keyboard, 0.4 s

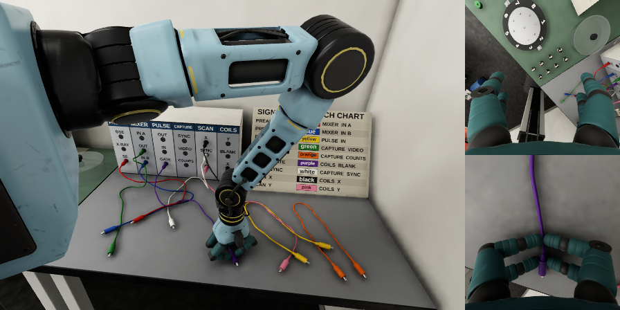R 6 528 421, -1 100 3, 91 0 41, 0, tips 19 -7 109, 19 9 109, -19 13 107, -19 -13 107. L -663 159 546, 0 100 0, 69 0 73, 112, tips 19 66 131, 19 -66 131, -19 -66 131, -19 66 131. Base. Camera 520, 1 48 88, 100 -3 0

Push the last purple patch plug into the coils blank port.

R> r4 thumb 0 10 -9 index 0 -14 -13 middle 0 -15 -12 ring 0 14 -12
